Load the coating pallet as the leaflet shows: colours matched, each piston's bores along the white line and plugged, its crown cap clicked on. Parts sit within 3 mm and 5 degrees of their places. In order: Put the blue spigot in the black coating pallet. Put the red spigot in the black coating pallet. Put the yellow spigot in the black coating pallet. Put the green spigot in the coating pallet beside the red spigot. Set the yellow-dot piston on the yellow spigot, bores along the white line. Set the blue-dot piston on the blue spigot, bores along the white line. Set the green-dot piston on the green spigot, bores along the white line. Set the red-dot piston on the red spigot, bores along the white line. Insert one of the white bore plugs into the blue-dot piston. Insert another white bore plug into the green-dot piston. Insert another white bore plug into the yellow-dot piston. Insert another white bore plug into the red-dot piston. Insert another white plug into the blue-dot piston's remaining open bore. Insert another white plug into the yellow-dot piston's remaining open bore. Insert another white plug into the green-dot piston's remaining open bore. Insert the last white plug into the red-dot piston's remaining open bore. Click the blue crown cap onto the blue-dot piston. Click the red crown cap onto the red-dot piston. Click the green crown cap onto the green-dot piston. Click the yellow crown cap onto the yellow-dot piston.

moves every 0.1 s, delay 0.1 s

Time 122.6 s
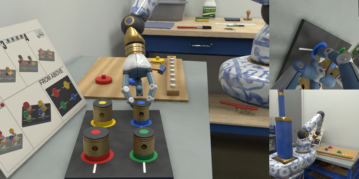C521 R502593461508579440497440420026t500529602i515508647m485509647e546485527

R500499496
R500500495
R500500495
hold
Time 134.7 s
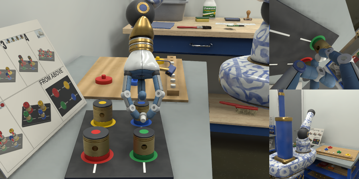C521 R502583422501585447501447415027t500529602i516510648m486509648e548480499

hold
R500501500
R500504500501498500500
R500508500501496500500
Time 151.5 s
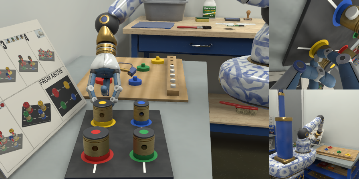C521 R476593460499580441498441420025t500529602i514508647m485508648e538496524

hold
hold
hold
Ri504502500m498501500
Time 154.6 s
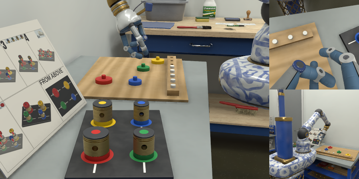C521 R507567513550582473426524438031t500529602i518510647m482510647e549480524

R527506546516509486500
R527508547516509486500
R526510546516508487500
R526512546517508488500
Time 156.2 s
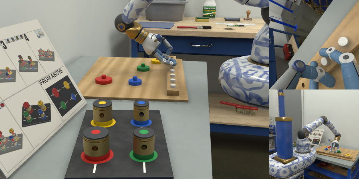C521 R538588567581559498441581502031t500529602i518510647m482510647e540499534

R498501501
R497502501500499500500
R496502501
R496503501
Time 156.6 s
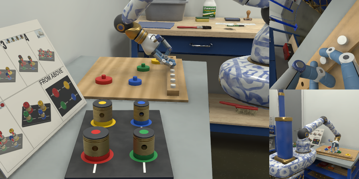C521 R537589567581559498441581501031t500529602i518510647m482510647e539500534

R497504501
R499505501
R500505500
R500505500
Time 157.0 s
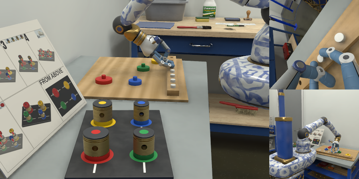C521 R536591567581559499441581501031t500529602i518510647m482510647e538502534

R500505500
R500504500
hold
R500501500
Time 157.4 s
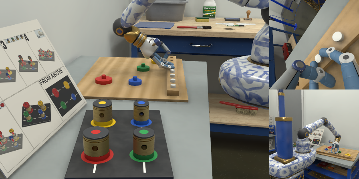C521 R536592567581559499441581501031t500529602i518510647m482510647e538503534

Ri500501500m500501499
Ri500502500m500502499
Ri495500500m506499499
Rm505501501
Ri495501501m505500501
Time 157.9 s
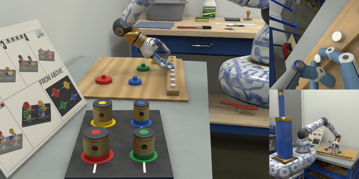C521 R536593567581559499441581501028t500529602i516509646m484509646e538503534

Ri495501500m504499500
Ri494501500m505499500
Ri493500499m505498499
Ri492500498m506498498
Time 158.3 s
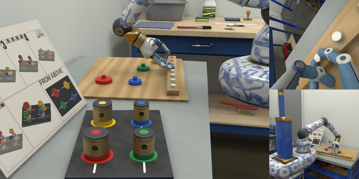C521 R536592567581559499441581501026t500529602i515509648m485509648e538503534

Ri491499497m507497497
Ri492500497m507498497
Ri493501498
hold
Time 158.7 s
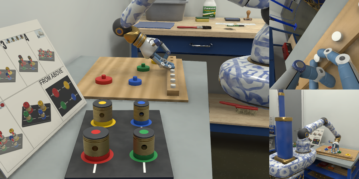C521 R536593567581559499441581501025t500529602i514508648m485507648e538503534

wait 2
R500499500
R500497500
R500495500
R500492500
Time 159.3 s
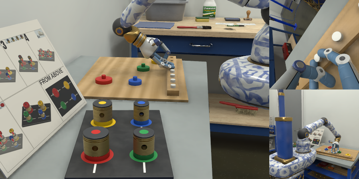C521 R536592567581559498441581501026t500529602i514509648m485508648e538503534

R500490500
R500489500
R500487499499500500500
R498476495494498503500
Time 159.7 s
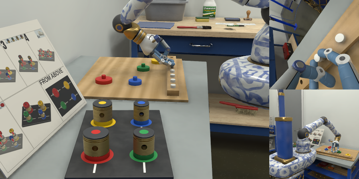C521 R536588567581559499441581501026t500529602i514509648m485507648e539501534

R496464489489495506500
R491465476484492509500
R486473465481491511500
R482482457480491512500
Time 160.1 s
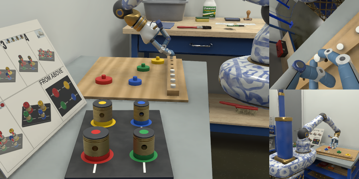C521 R534577562576565495435575486026t500529602i514510648m485507648e545489532

R482487455481491512500
R481491452482490513500
R480494451483490513500
R479496450483490513500
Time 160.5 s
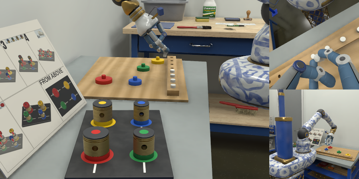C521 R526571543565575487428555458026t500529602i514510648m485507648e550480529

R479497449484490513500
R479497449485490513500
R480498448486490513500
R479499448486490513500
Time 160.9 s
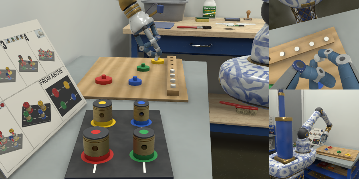C521 R517569522553582479428530437026t500529602i514510648m485507648e553476525

R479500448487490513500e500497488
R478501448488490514500
R478502446488489514500
R478503447489490514500
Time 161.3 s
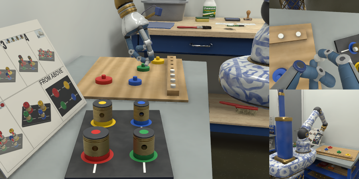C521 R508569500541586471436505423026t500529602i514510648m485507648e553474520

R478503447489490514500
R478503446490490514500
R478503447490490514500
R478505446491490515500
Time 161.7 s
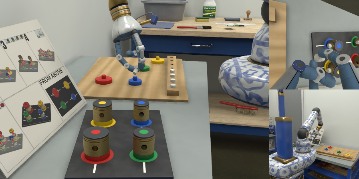C521 R499570477529588464450482415026t500529602i514510648m485507648e551476516

R478505446491490515500
R478506445492490515500
R478508446492491515500
R478510446492491515500
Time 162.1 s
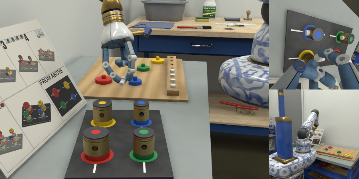C521 R489572455518588457469463412026t500529602i514510648m485507648e546481509

R478511447493491515500
R479514449494492514500
R482516455495493513500
R487518468496495510500
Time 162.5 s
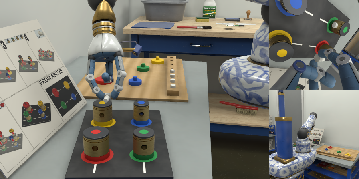C521 R480576433507587450490451413026t500529602i514510648m485507648e541490501

R492518480497497507500
R496512491498499504500
hold
hold
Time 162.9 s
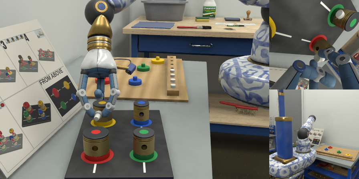C521 R476582423501585447500447415026t500529602i514510648m485507648e538496497

R500500500
R500501500500499500500
R499503499500496500500
R498506499500493500500
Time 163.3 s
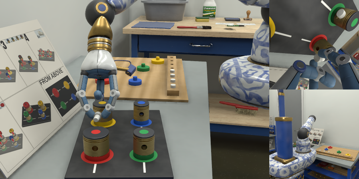C521 R476583423501585447501447415026t500529602i514510648m485507648e538497497

R498513499500491500500
R498518499501491500500
R499519499
R500516500500498500500
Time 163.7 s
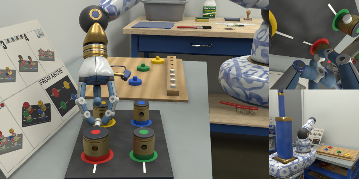C521 R476588422507585448511447416026t500529602i514510648m485507648e535504495

R500509500
hold
R500500500
hold
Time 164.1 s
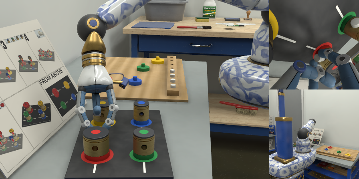C521 R476592422508585448512447416026t500529602i514510648m485507648e534507495

hold
R501500499500499500500
R501500497499499499500
R500501495498499499500
R500501495497499500500
